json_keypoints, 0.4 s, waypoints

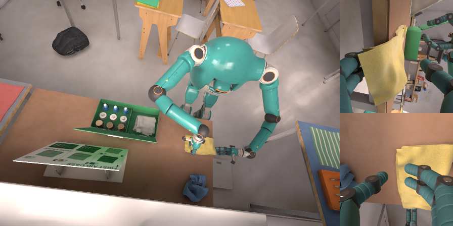R 537 -126 88, 12 9 -99, -99 0 -12, 24, tips 0 -21 145, 12 20 147, -12 20 147. L 502 65 16, 1 -98 -18, 1 -18 98, 72, tips 0 45 145, 12 -44 147, -12 -44 147. Base. Camera 799 -416 1028, -45 11 -89, -12 98 18
{"right": {"points": [521.9, -137.5, 206.3, 558.9, -126.1, 90.5, 514.8, -126.2, 85.0], "thumb": [0.0, -21.3, 145.4], "index": [11.5, 20.2, 146.8], "middle": [-11.5, 20.1, 146.7]}, "left": {"points": [500.8, 182.6, 37.3, 502.3, 56.3, 60.7, 501.1, 72.9, -29.5], "thumb": [0.0, 45.1, 145.5], "index": [11.5, -43.7, 146.9], "middle": [-11.5, -43.7, 146.8]}, "base": [0.0, 0.0, 0.000]}

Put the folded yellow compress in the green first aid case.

{"right": {"points": [521.9, -137.5, 206.3, 559.2, -126.2, 90.6, 514.4, -126.2, 85.0], "thumb": [0.0, -21.9, 145.7], "index": [11.5, 21.0, 147.0], "middle": [-11.5, 19.7, 146.8]}, "left": {"points": [501.8, 187.6, 69.6, 503.2, 61.2, 93.0, 501.9, 78.0, 2.5], "thumb": [0.0, 44.7, 145.3], "index": [11.5, -43.5, 146.8], "middle": [-11.5, -43.8, 146.7]}}
